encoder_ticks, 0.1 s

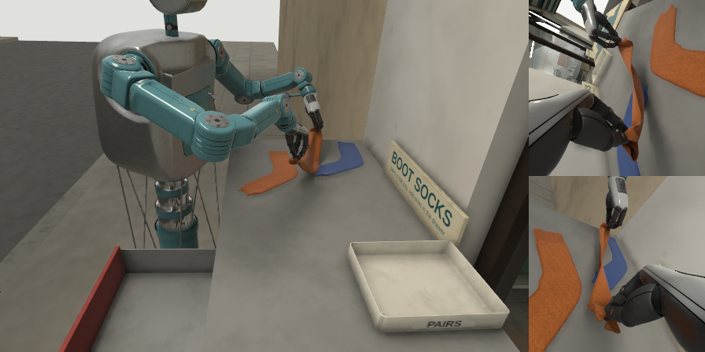R joints 78 16 -85 99 55 -57 28, 458 78 927, 2 4 -100, 52 86 4, 0, tips 13 43 124, 21 47 125, 2 49 126. L joints 13 49 9 106 77 -75 -62, 475 376 926, 34 8 -94, -42 90 -8, 0, tips 16 -41 125, 21 -53 126, 4 -45 124. Torso joints 309. Base. Camera 688 -946 1401, -28 84 -47, 94 33 2
2937,2235,1083,3180,2673,1402,2362,0,13,43,124,21,47,125,2,49,126,2193,2602,2148,3254,2923,1199,1339,0,16,-41,125,21,-53,126,4,-45,124,309,0,0,2048

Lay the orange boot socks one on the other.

2931,2265,1083,3223,2666,1402,2367,0,19,73,109,19,28,114,5,39,119,2183,2604,2150,3277,2935,1180,1380,0,17,-57,119,20,-42,122,4,-43,123,309,0,0,2048
